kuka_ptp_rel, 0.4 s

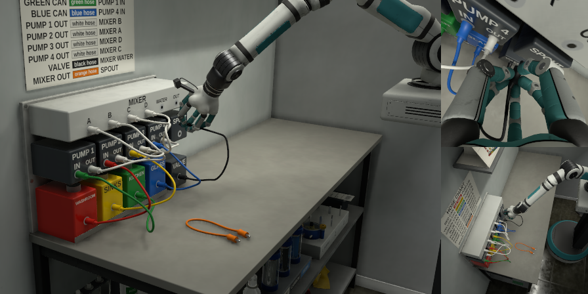R joints -35 51 81 125 -31 13, 721 338 239, 59 -10 -80, -35 -92 -15, 12, tips 0 -14 143, 20 -6 145, 8 10 142, -8 13 143, -15 -7 143. Torso joints 878. Base. Camera -110 1666 641, 45 -84 -29, -88 -48 3

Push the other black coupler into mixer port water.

PTP_REL {A1 -2.28, A2 -2.08, A3 -3.37, A4 2.66, A5 -0.03, A6 -5.46}
GRIP(0.0)
